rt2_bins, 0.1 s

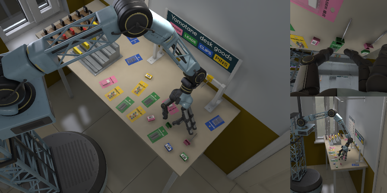R 683 -178 910, -47 -30 -83, 54 -84 0, 32, tips 0 -29 176, 30 125 157, 0 27 178, -30 124 157. Base. Camera 303 -620 2087, 23 45 -86, 92 -39 4

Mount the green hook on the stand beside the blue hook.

0 128 128 127 126 132 130 200 128 128 128 128 128 128 128 128 128 128 128 128 128 128 128
